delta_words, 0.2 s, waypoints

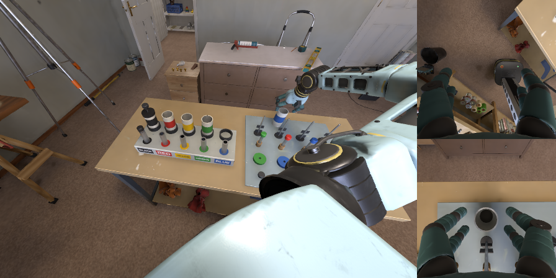R 392 453 561, 7 91 41, 99 0 -16, 65, tips 19 -40 131, 19 40 131, -19 40 131, -19 -40 131. L -520 267 33, 0 100 0, 81 0 58, 112, tips 19 66 131, 19 -66 131, -19 -66 131, -19 66 131. Base. Head -35 52. Camera 590, 0 79 62, 100 0 0

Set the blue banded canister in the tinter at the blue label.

R down 26 close 9t500505500i500496500m500496500r500504500 L tipaway 0
